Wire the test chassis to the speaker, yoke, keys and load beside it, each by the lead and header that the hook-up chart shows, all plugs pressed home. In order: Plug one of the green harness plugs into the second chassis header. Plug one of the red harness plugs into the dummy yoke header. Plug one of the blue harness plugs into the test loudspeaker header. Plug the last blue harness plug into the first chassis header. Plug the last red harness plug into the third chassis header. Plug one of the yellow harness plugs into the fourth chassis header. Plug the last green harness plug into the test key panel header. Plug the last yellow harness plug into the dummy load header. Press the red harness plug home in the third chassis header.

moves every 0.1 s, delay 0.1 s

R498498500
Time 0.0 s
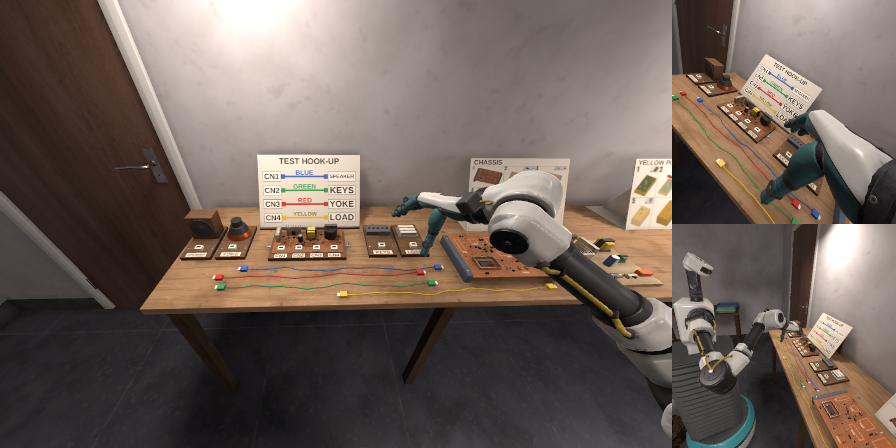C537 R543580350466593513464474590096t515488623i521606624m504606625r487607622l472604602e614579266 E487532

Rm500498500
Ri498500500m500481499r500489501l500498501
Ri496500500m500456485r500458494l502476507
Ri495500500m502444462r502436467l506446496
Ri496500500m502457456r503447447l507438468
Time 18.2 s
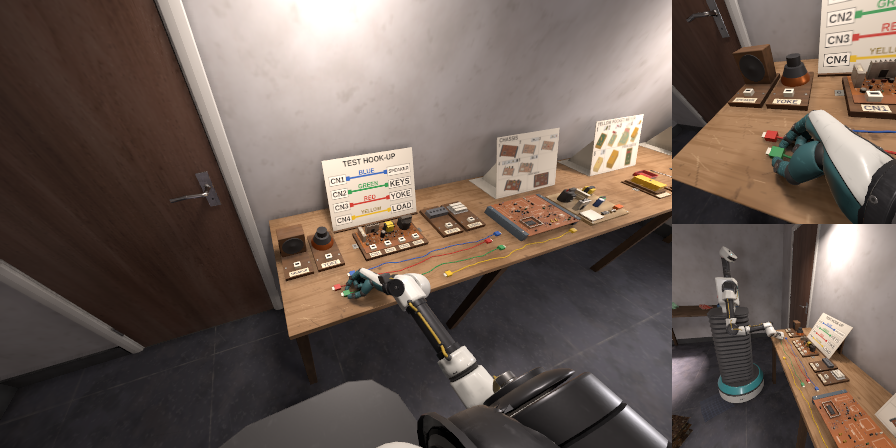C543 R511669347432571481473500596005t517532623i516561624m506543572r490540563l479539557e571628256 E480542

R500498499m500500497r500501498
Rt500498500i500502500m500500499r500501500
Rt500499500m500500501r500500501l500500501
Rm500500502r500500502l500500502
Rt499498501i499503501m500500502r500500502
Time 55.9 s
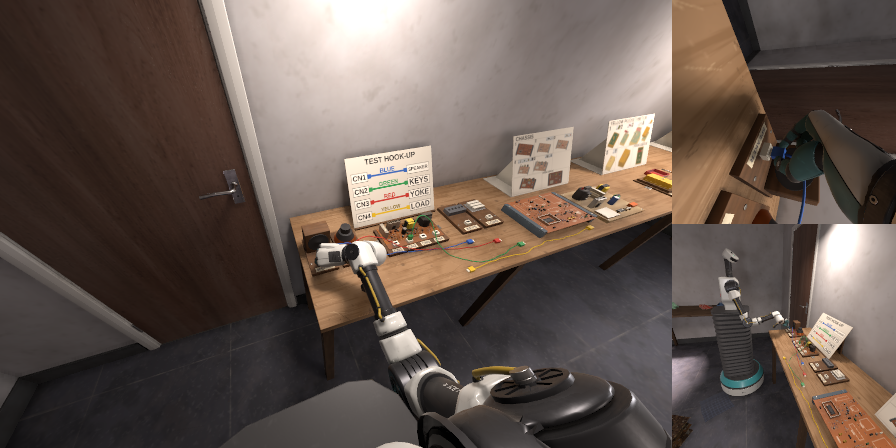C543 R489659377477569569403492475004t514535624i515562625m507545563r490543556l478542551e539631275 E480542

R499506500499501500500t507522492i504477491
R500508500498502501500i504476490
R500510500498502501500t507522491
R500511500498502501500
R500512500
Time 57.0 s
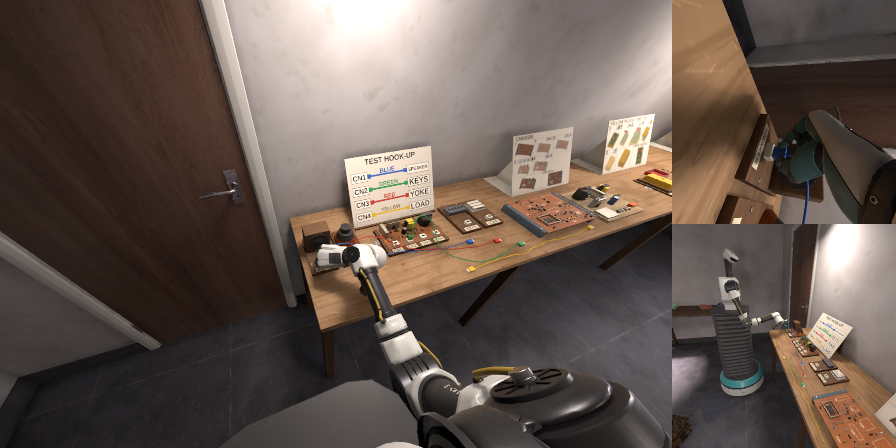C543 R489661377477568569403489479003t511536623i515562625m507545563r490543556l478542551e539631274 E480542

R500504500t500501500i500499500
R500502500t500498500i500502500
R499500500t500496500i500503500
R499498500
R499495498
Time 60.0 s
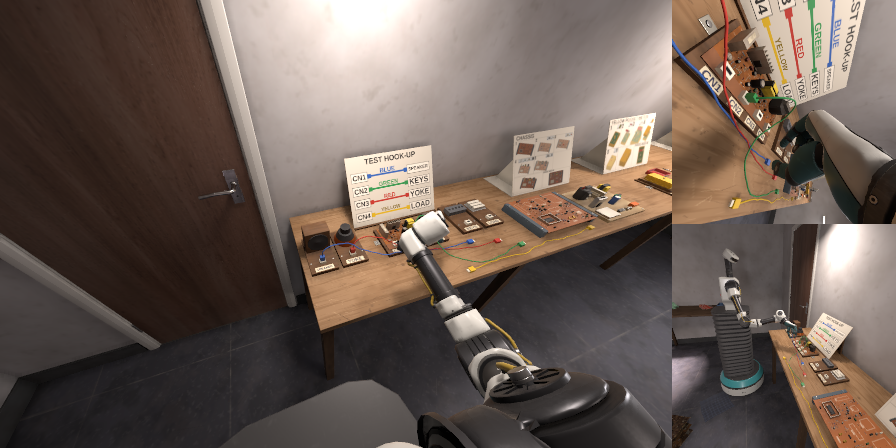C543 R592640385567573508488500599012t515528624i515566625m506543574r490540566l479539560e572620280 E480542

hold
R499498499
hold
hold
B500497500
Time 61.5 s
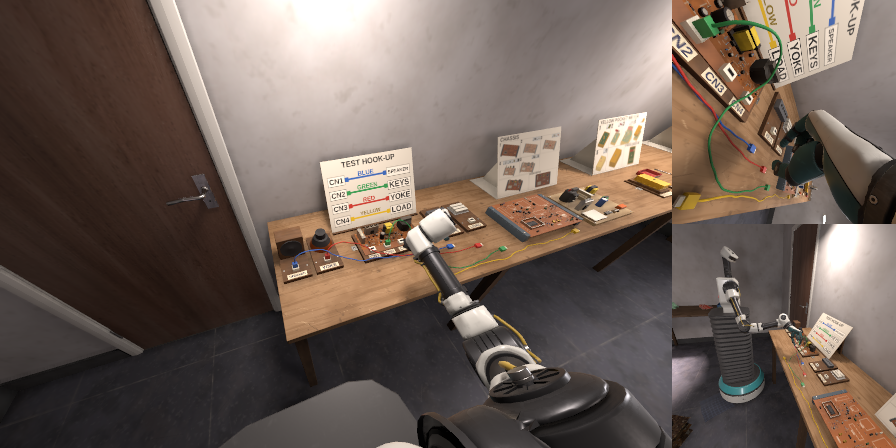C543 R594640385567573508488500599012t515528624i515566625m506543574r490540566l479539560e573618280 E480542

hold
hold
hold
hold
hold
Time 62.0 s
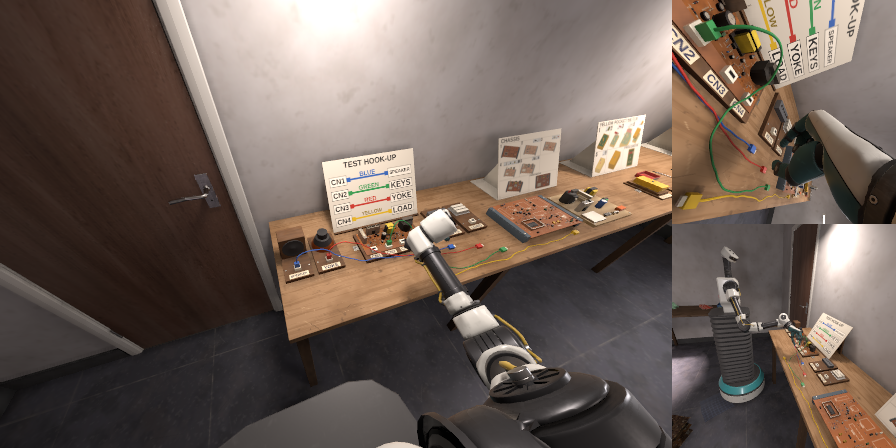C543 R596640386568573508488500599012t515528624i515566625m506543574r490540566l479539560e575618281 E480542

hold
hold
hold
R507509505500499500500
R516521512500498500500
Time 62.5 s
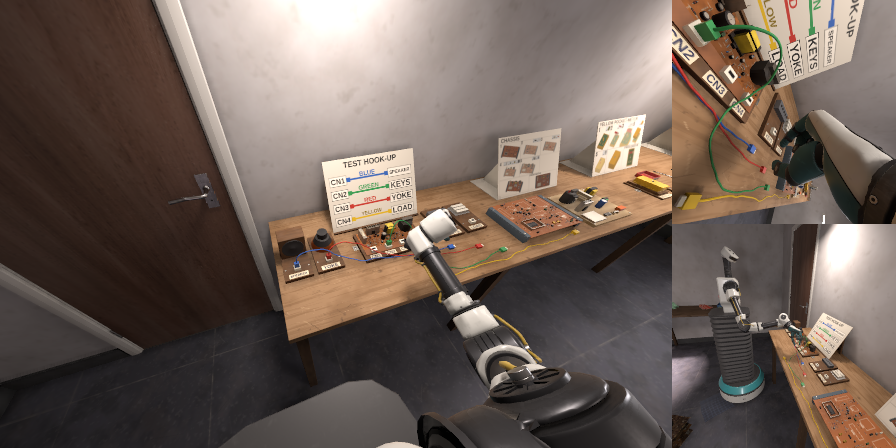C543 R596640386568573508488500599012t515528624i515566625m506543574r490540566l479539560e576618281 E480542

R525532518500496500500
R528538521501494500500
R527537518501494500500
R522533513501495500500
R516524507
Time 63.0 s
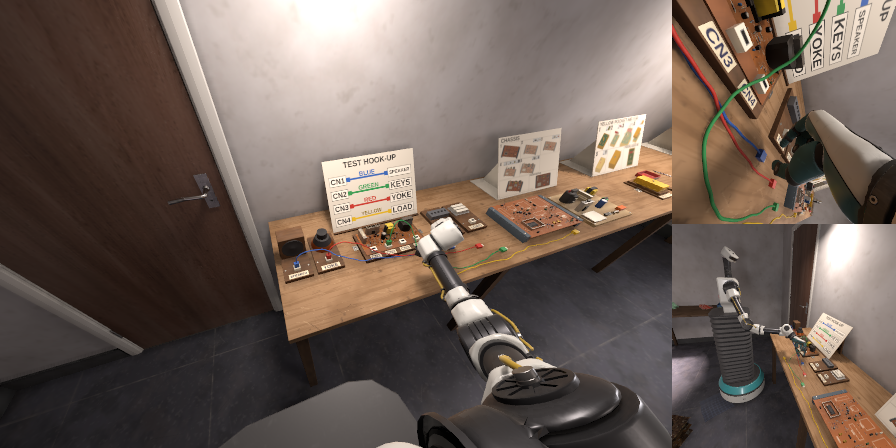C543 R609658395567573513481501598012t515528624i515566625m506543574r490540566l479539560e573616286 E480542

R510516502
R505507500
hold
R500498499500499500500
hold
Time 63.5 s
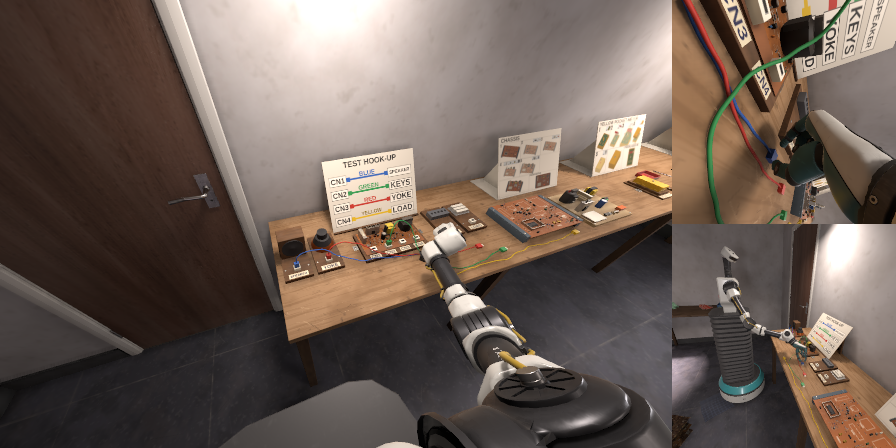C543 R613665397566573514479500598012t515528624i515566625m506543574r490540566l479539560e571614290 E480542

hold
hold
hold
R499497499
hold
R499497498
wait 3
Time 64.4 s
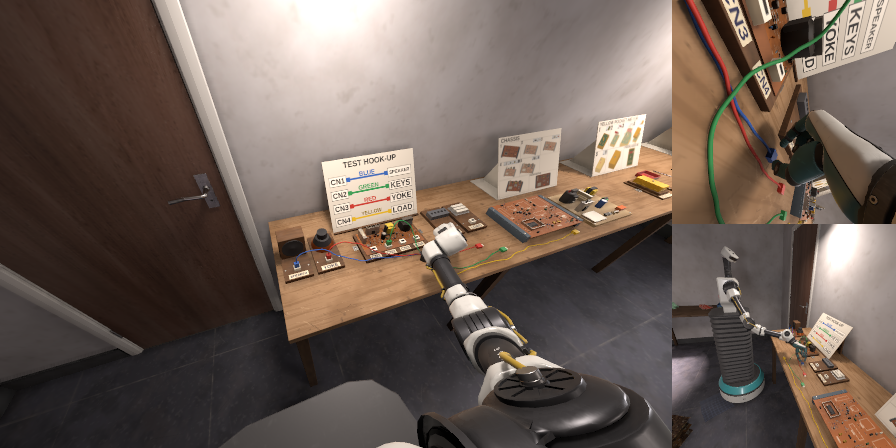C543 R613664397566573515478500598012t515528624i515566625m506543574r490540566l479539560e571614290 E480542

R503501500
R506505501
R505506501
R502506500
R500503499
R499502498
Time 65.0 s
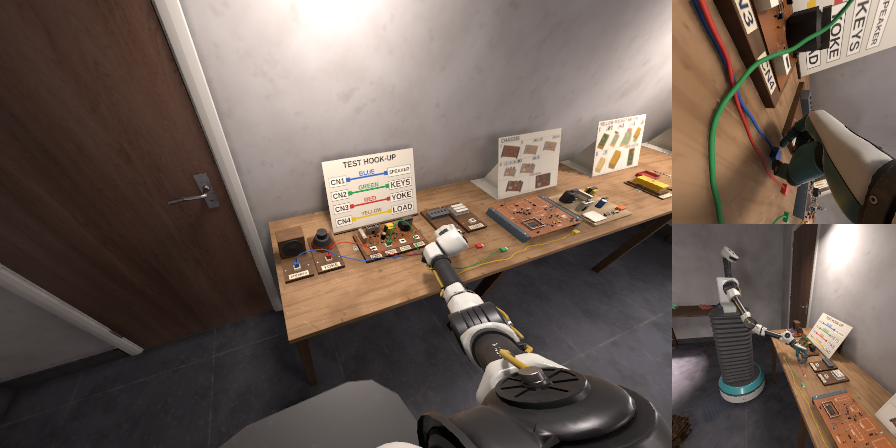C543 R615667398566573515478500598012t515528624i515566625m506543574r490540566l479539560e570613292 E480542

hold
hold
Rt500504500i500495500
hold
hold
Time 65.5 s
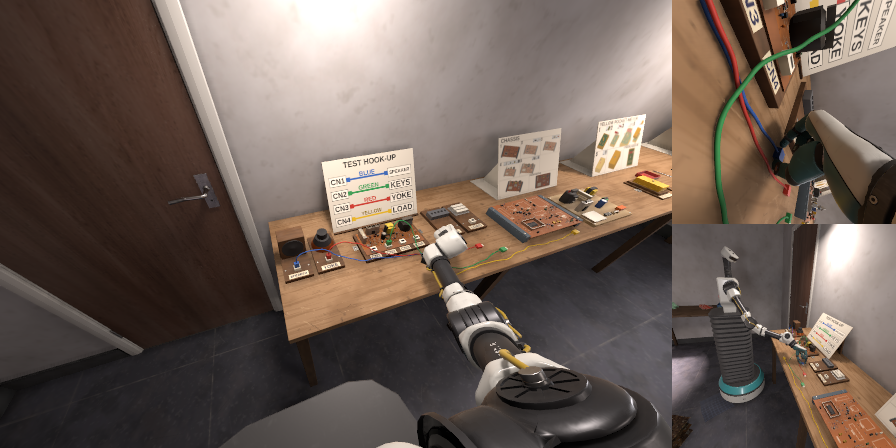C543 R615668398566573515478500598010t515529624i515565626m506543574r490540566l479539560e569613292 E480542

Rt500503500i501494500
Rt500503500i501494500
Rt500499500i500498499
Rt501505498i501493497r500500499l500500499
Rt501511497i502488496m500500497r500500497l500500497
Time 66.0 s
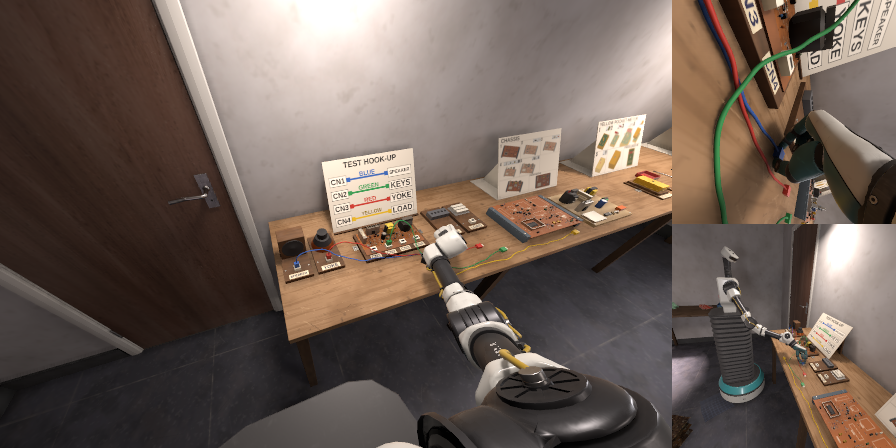C543 R615668398566573515478500598007t515531624i515561626m506543574r490540566l479539560e570613292 E480542

Rt501511497i501491497l501500497
R499494499t501508498i501493498r500500497
R499490499t501509497i502491497m500500497r499500497l501501497
R500485499t501505499i501495499m500500497
R500482498r500500497
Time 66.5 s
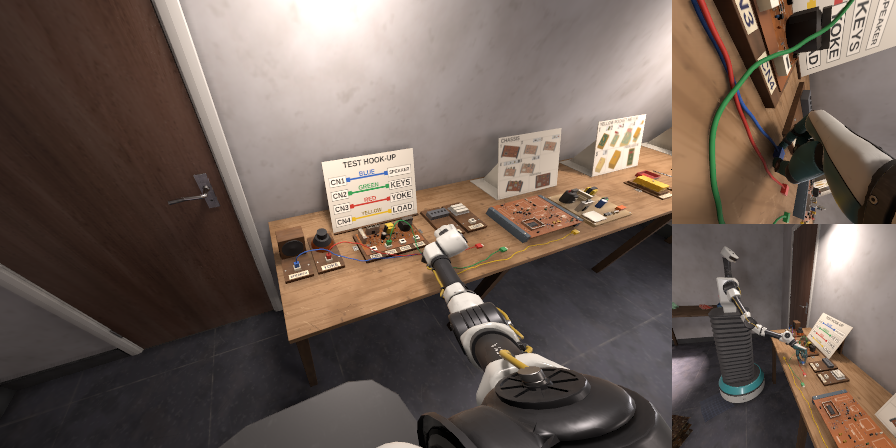C543 R615667397566573515478500598005t515532624i516560625m506543570r490540562l479539556e570614292 E480542

R499482499m500500497r500500497l500501498
R499485499m500500497
R499491499
R499495499m500501498r500501499
hold
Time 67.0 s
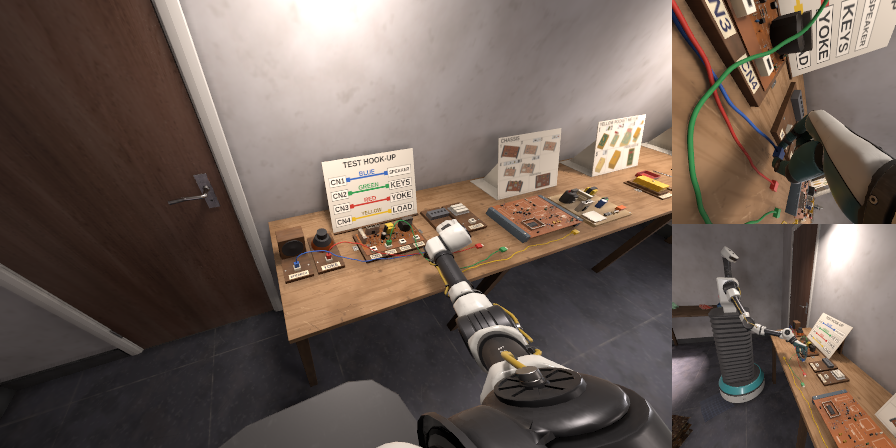C543 R615661397566573515478500598006t515532624i516561626m506544565r490541559l479541553e573613290 E480542

hold
R493484497502502502500t501509497i501491497r500501499l500501499
R485471494504504505500t501510497i501490497m500500499
R476467490507509512500t501512497i502489497m500500498r499501498
R469474486510515519500t501514496i502487495l500500499
R466481486512518522500t501516495i502484494r500501498
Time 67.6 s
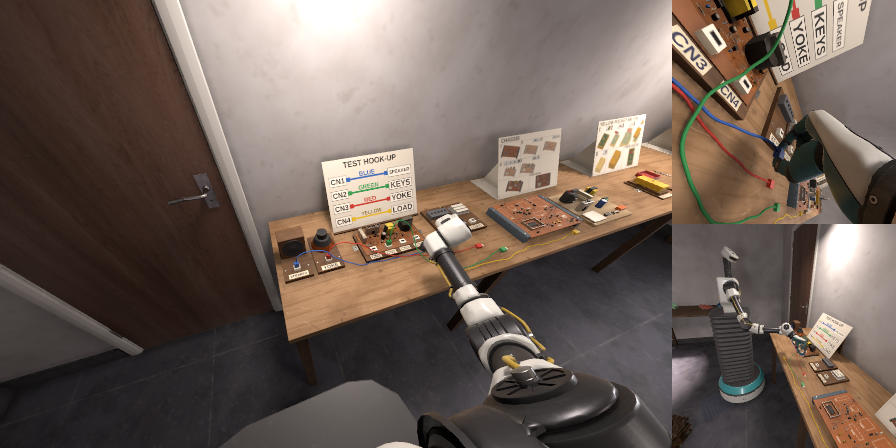C543 R608651395559580515488491599005t516532624i516560626m506545564r490542557l478542552e577614285 E480542

R467488486512518523500t502518494i503482493r500501499
R468493487512519524500t502521493i503480492
R470495487513519524500t502523492i504478491
R471496487513519524500t502520493i503480492
R472496486513519524500t501513496i502487496m500501499l500501499
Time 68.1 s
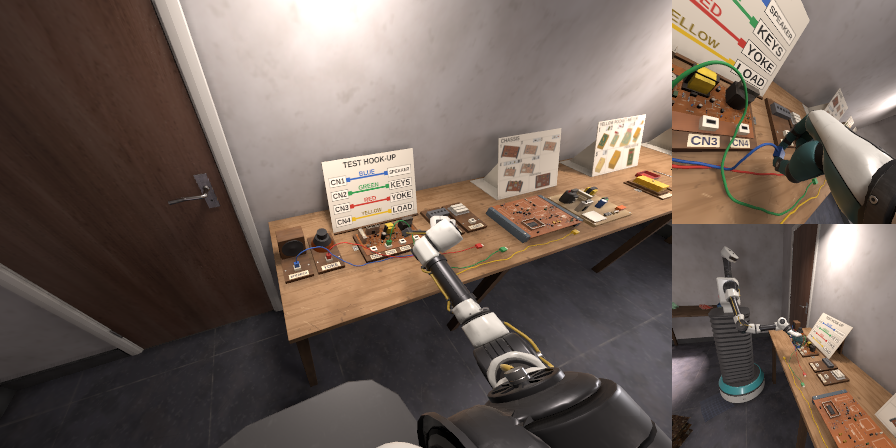C543 R592647389531593520524472593004t515533624i515560625m506545563r490543556l478541551e579617277 E480542

R472496487513519524500t502510497i502489497
R472497487513518523500
R471498487513518524500
R470498487513518524500t501510497
R469497486513519524500
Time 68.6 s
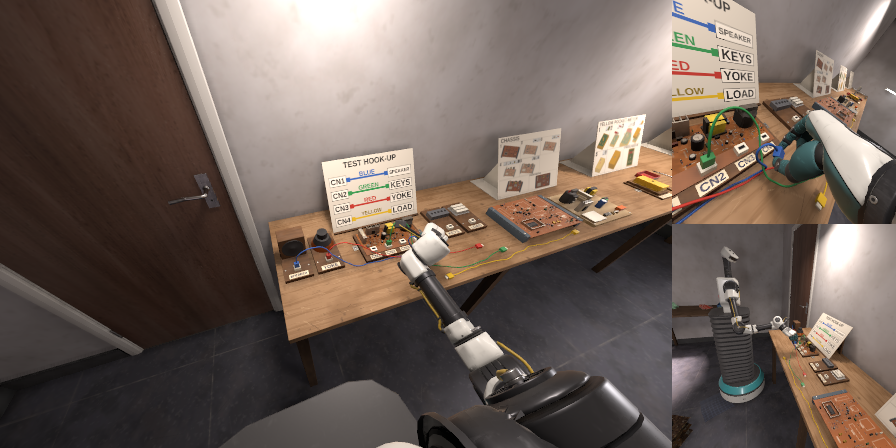C543 R574646383497591541568473568006t516533624i516561626m506546562r490543556l478542550e576623269 E480542

R467498485512518523500
R464498485512518523500
R460498485512517522500
R459499488510514518500
R460501492507510513500
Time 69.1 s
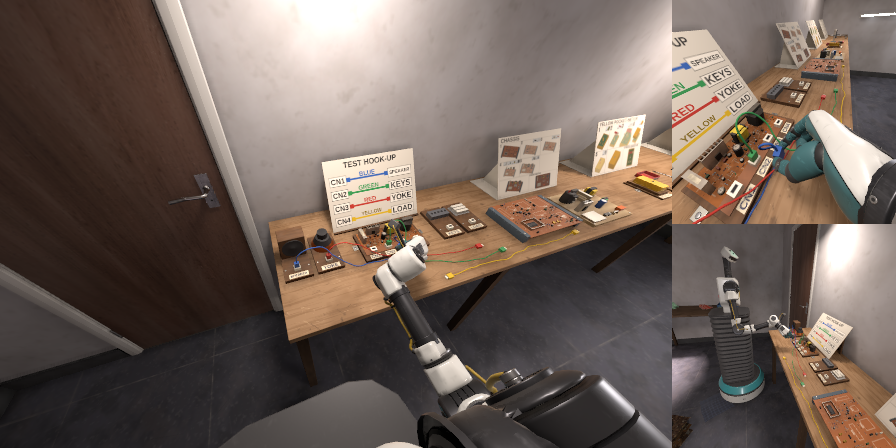C543 R555645377479574564593494537006t516533624i516561626m506546562r490543556l478542550e560631261 E480542

R465503498
R473506503501501502500
R485508505
R494507504
R499504502
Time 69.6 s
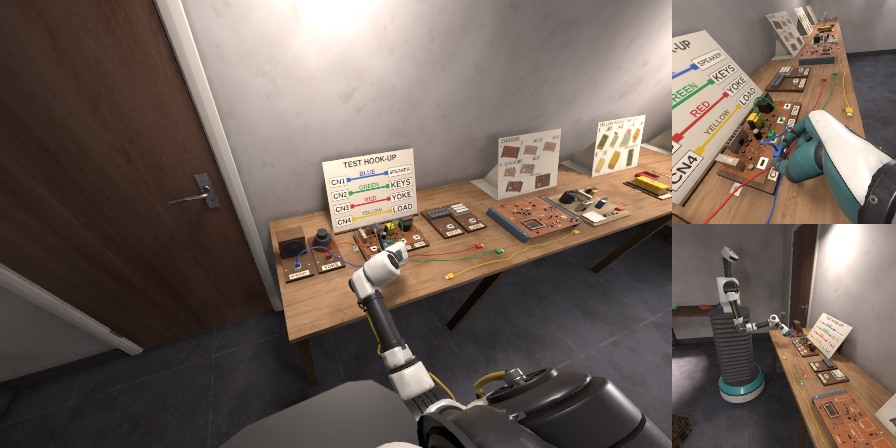C543 R542648377478569569595500531006t516533624i516561626m506546562r490543556l478542550e543634260 E480542

R499501500
hold
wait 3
R499499500
hold
hold
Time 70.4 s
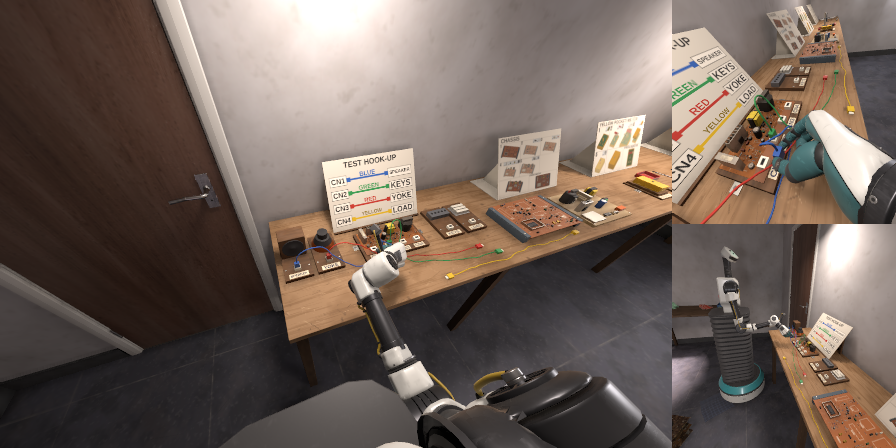C543 R542649378477569568595500531006t516533624i516561626m506546562r490543556l478542550e542634260 E480542

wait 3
R497499505
R495499511
R493499518501501500500
R492501521
R492507519
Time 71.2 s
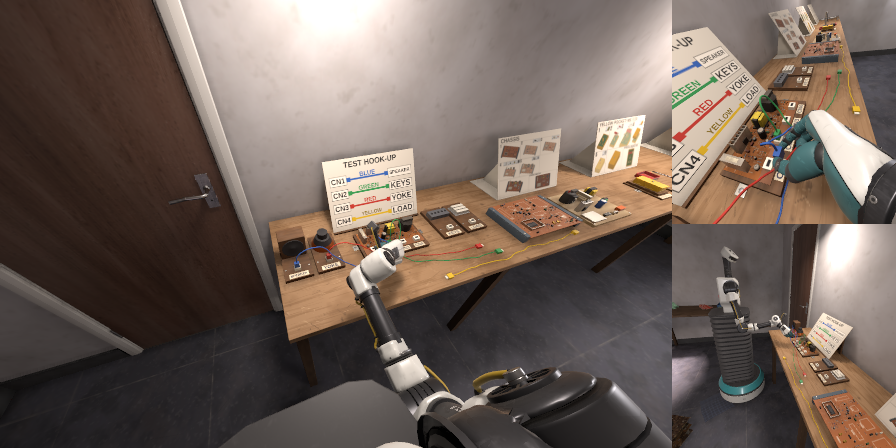C543 R540650382478569569595500531006t516533624i516561626m506546562r490543556l478542550e540634264 E480542

R494512514501500501500
R496512507
R498509502501500500500
R499505500
R500503499
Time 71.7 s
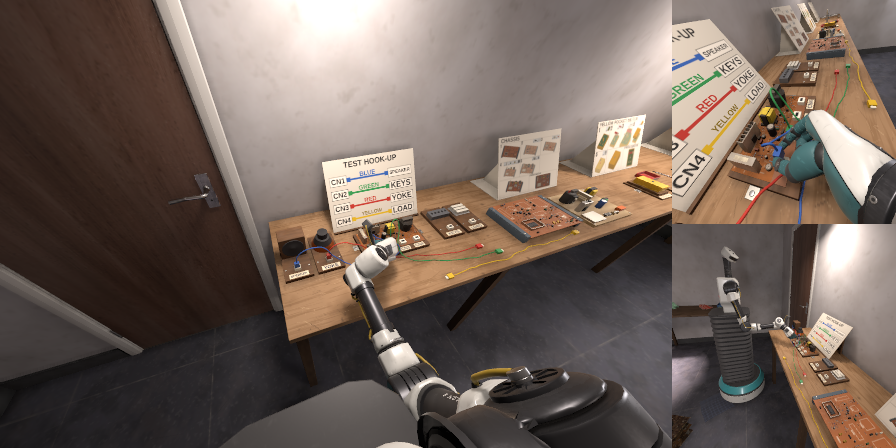C543 R538655389478568570595500530006t516533624i516561626m506546562r490543556l478542550e538632269 E480542

hold
hold
hold
R499500500
R499501500
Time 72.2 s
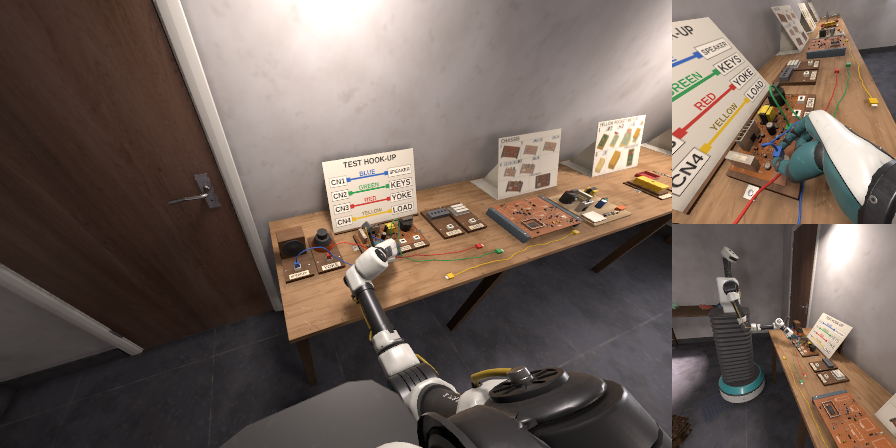C543 R538656389478568570595500530006t516533624i516561626m506546562r490543556l478542550e538632269 E480542

R499502500
R499502499
R499502499500499499500
R499502499
R500502499t502513496i502486495
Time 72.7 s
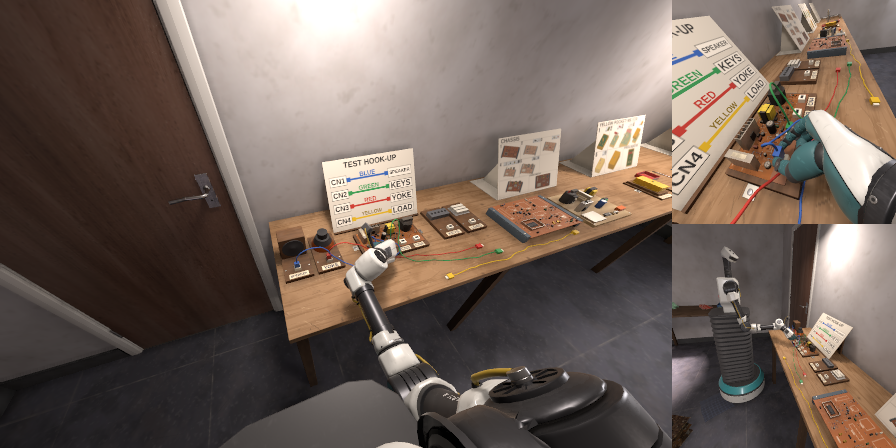C543 R538658389478568570595499531005t516533624i516561626m506546562r490543556l478542550e538632269 E480542

Rt501515495i502484494
Rt501518494i502481493
R499501499t501520493i503480492
Rt501523492i504478491
R499502499500499499500t501522492
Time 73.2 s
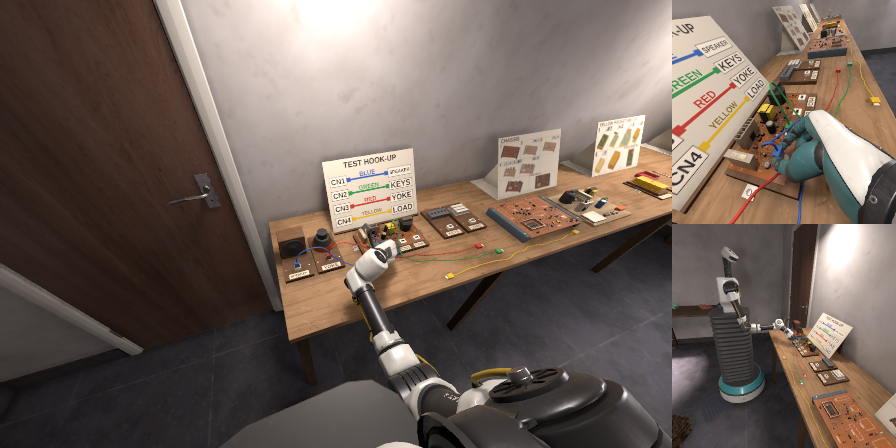C543 R538658389478568570595499531005t517533624i516560625m506546562r490543556l478542550e538632269 E480542

R498504499t501520493i504479492
R499506498500498498500i504480492
R499508498500498498500t500519493
R499508498500499498500
Rt499518493i501481492
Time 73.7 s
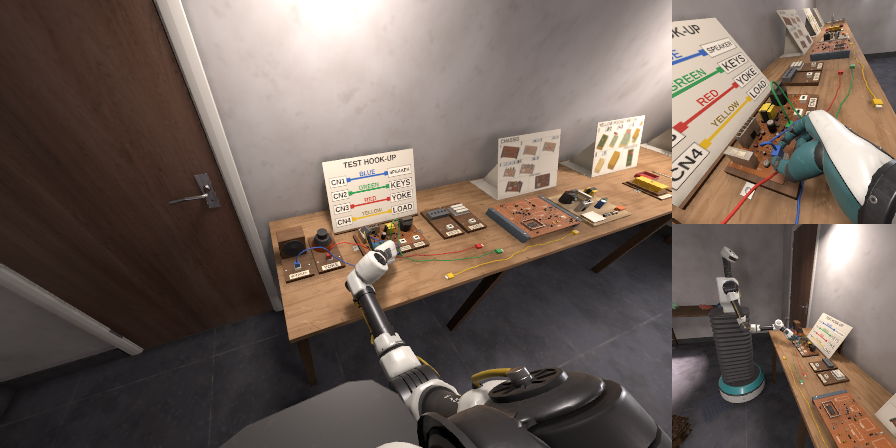C543 R538659390478567570594496534005t518533624i519560626m506546562r490543556l478542550e538633269 E480542

hold
hold
R499508500499499499500t500526490i502474489
R499509500t501528488i503473487
R499511499499499499500t501529488
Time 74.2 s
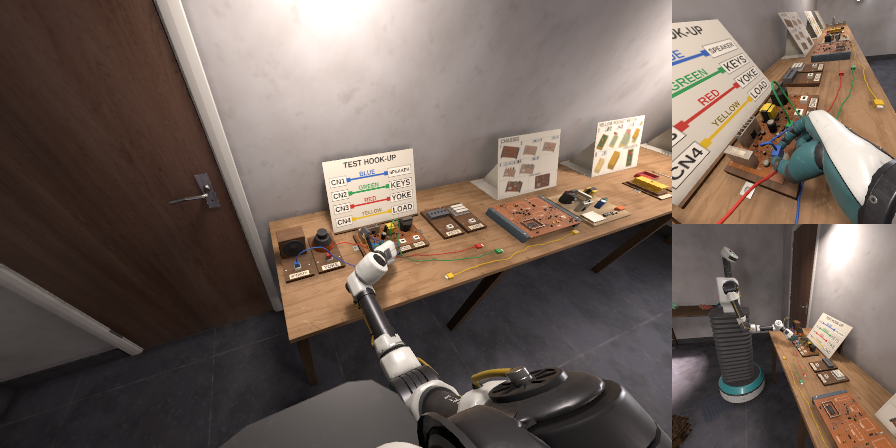C543 R538659390478567571594495534005t518533624i517560625m506546562r490543556l478542550e538633269 E480542

R499512499499499499500i504472487
R498513499t500527489
R498511499
R498511499t500528488i505471486
R498511500498499500500
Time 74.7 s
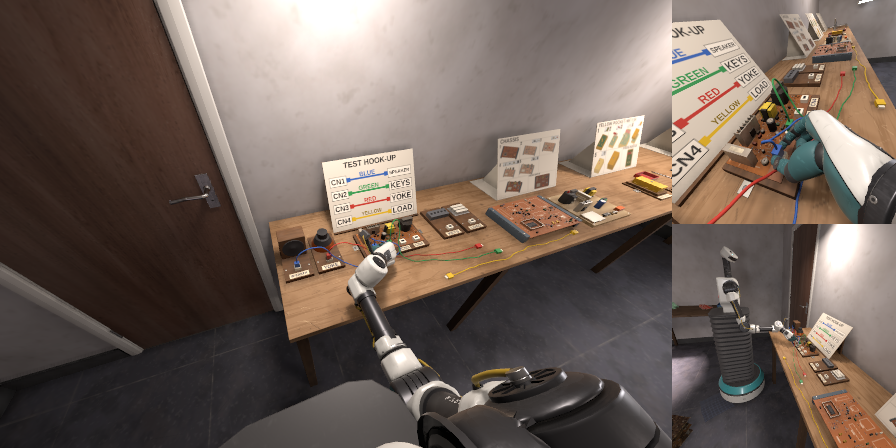C543 R538660390478567571593493535004t519534624i517560625m506546562r490543556l478542550e539633269 E480542

hold
hold
R498508499i505472487
R498505499t499520493i504479492m500499503r500499502l501499502
R498503499t497506498i501494497m500497505r500498506l501497504
R498500500t496495501i499505500m500499507r500498505l501498506
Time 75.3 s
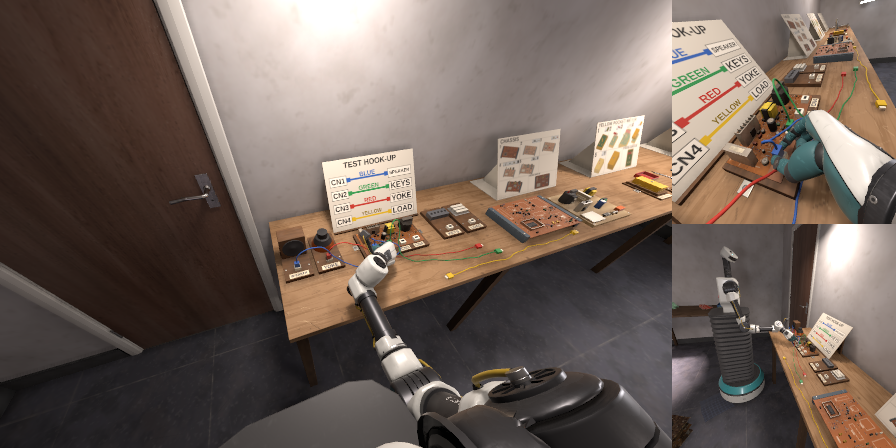C543 R538660390477567571593493536004t519534624i516560625m506545562r490543556l478542550e539633268 E480542

Rt495494501i496506500m500498508r500498507l501498507
R499499499t495493500i498506500m500500503r500499505l500499505
R501492492t498496500i498503500m500500502
R504486484500500499500t499499500i499500500m500500502r500500502
R508480477499499497500t501501500m500500502
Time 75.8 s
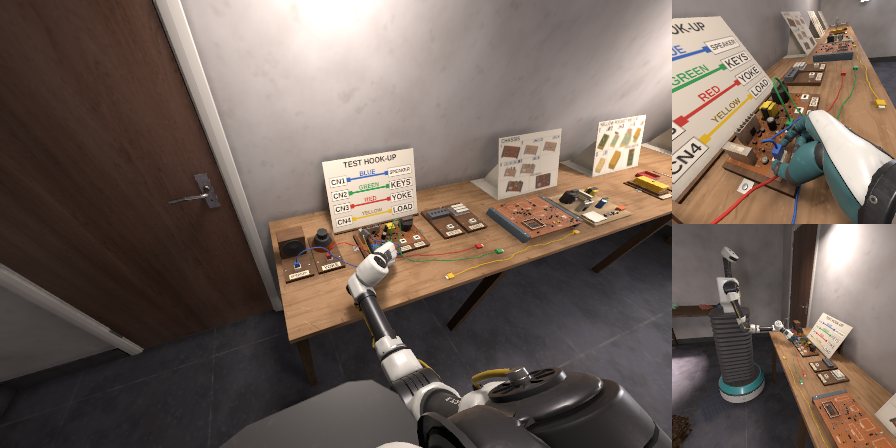C543 R538660388477568570593494536013t514527624i515567625m506543571r490540565l479539559e539633266 E480542

R513476475497496494500i500499500m500500502
R519475479492491487500m500501502
R524478487488486481500
R526483496487483477500
R525488501487483476500
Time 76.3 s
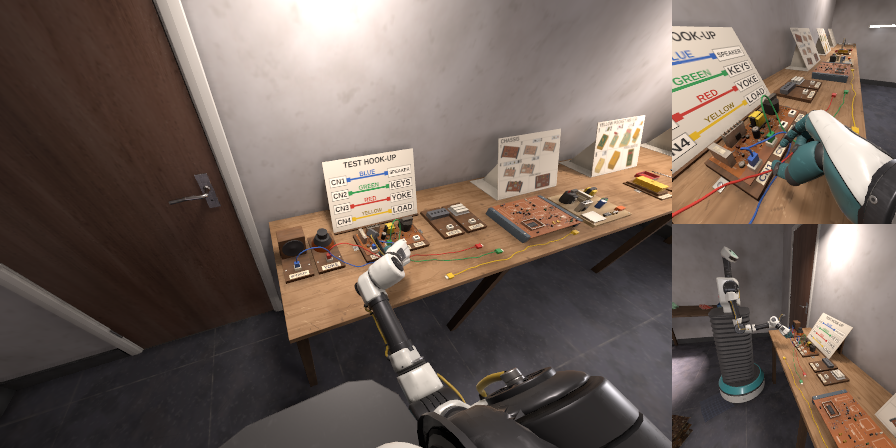C543 R546649378482578560586483548012t515528624i515566625m506543574r490540566l478539559e548634260 E480542

R524491504486483476500
R522491506486483476500
R521492507486483476500
R520493507486483476500
R520494506486483475500
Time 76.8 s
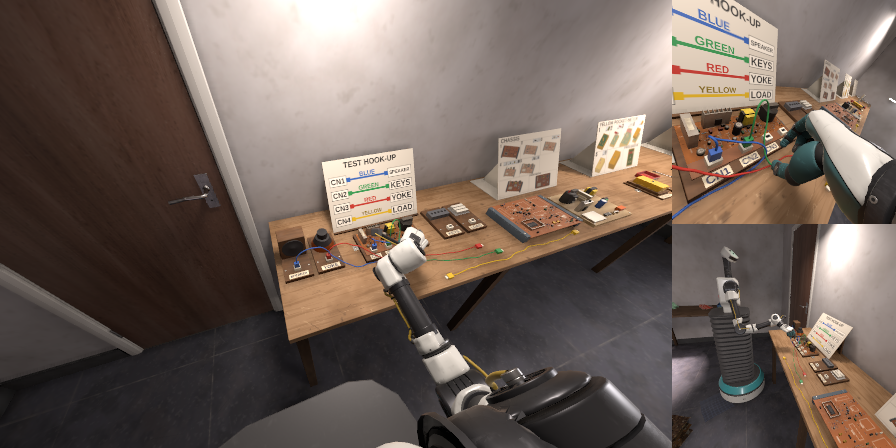C543 R560646378504593536556468577012t515528624i515566625m506543574r490540566l478539559e561630266 E480542

R520494506487483476500
R520495506486483476500
R521494506486483476500
R522495506486483476500
R524494506487483476500
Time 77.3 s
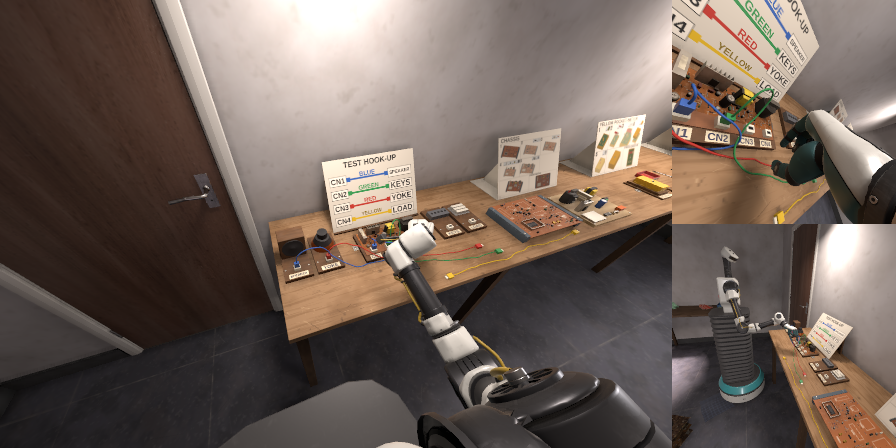C543 R572644381537591517516475596012t515528624i515566625m506543574r490540566l478539559e566625274 E480542

R528494506487483476500
R531494506487484478500
R533493507491489484500
R531492506496494492500
R520494503499497497500
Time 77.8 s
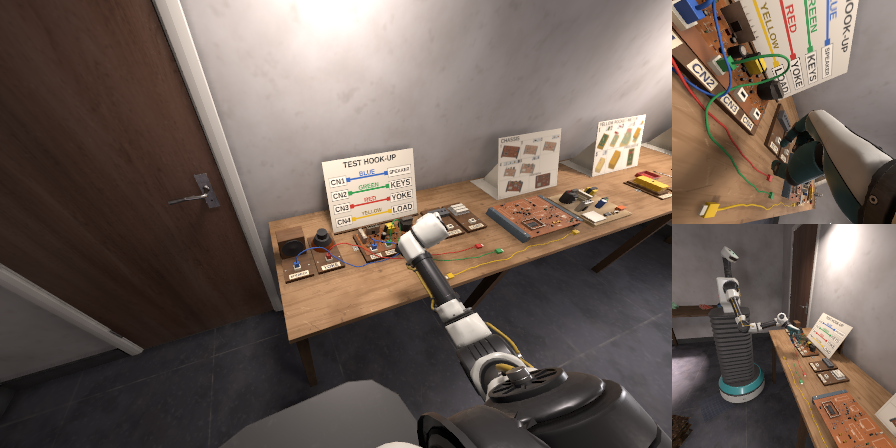C543 R588641384565575512484498599012t515528624i515566625m506543574r490540566l478539559e573620278 E480542

hold
hold
R498498500
hold
hold
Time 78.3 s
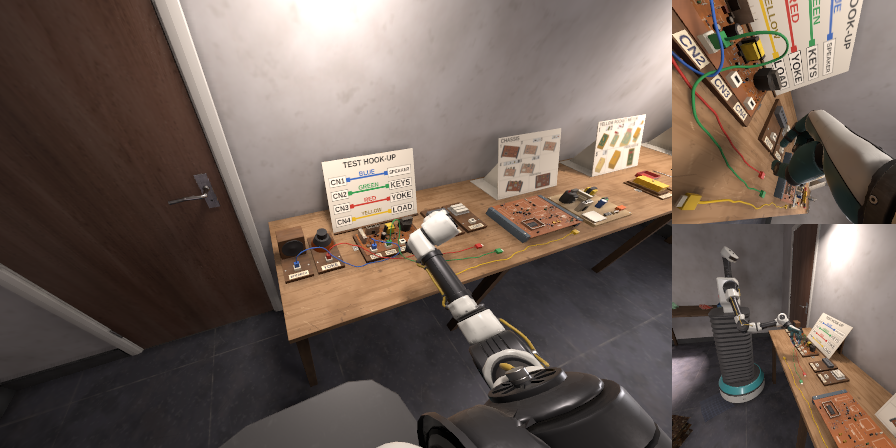C543 R594640385567573513481500598012t515528624i515566625m506543574r490540566l478539559e577618279 E480542

B500497500
B500490500
B499480500
B499470500
B498463500
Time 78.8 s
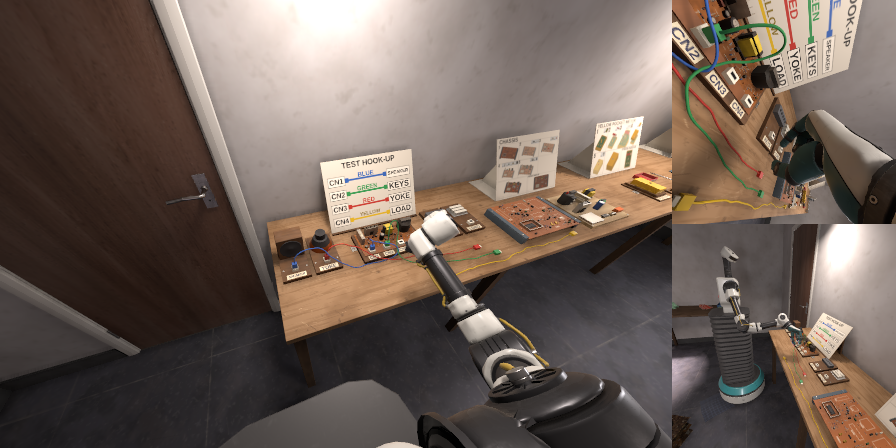C543 R595639386567573513481500598012t515528624i515566625m506543574r490540566l478539559e580618279 E480542

B498460500
B499460500
B499463500
B499470500
B499479500
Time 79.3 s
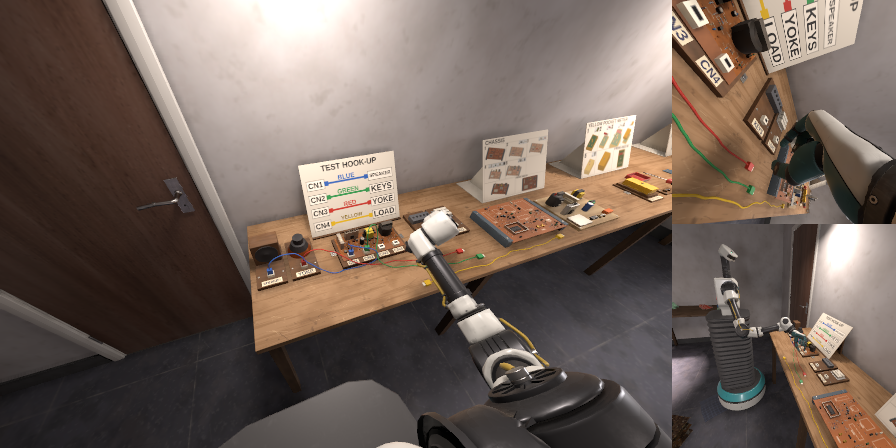C543 R593640386567573513481500598012t515528624i515566625m506543574r490540566l478539559e576618278 E480542

B499489500
hold
R498497498
hold
hold
